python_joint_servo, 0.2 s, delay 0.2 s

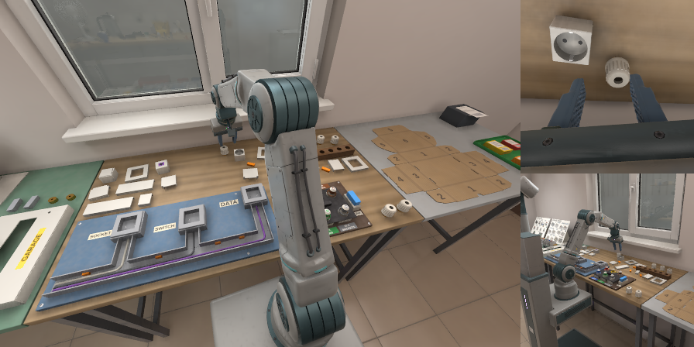R joints 2 28 9 85 -6 51 3, 669 48 88, 28 2 -96, -9 100 0, 46. Torso joints 355. Base. Camera 2 125 550, 68 -22 -70, -31 -95 0
arm.servo_j([0.036, 0.492, 0.164, 1.480, -0.105, 0.896, 0.058])
arm.gripper.move(0.046)
torso.move(0.355)
base.move(0.000, 0.000, 0.000)

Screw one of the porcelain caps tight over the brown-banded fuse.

arm.servo_j([0.028, 0.553, 0.192, 1.441, -0.142, 0.867, 0.106])
